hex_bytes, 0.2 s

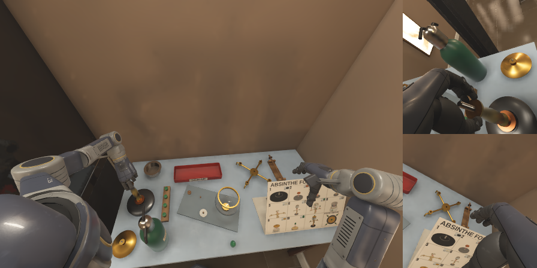R 353 484 256, 0 100 0, 11 0 99, 96, tips 15 -12 123, 21 106 124, 4 106 125, -13 107 122, -28 104 102. L -358 684 372, 1 100 0, -55 0 83, 27, tips 16 -25 124, 24 -67 126, 6 -68 125, -10 -43 56, -22 -42 51. Base. Head 18 43. Camera 907, 0 68 73, 100 0 0

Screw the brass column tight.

8008008008008008000008008008008008008008008008008008008008008008007F680F8038007F6A70DF1800800800800800800800800800800800800800800800800800800800800
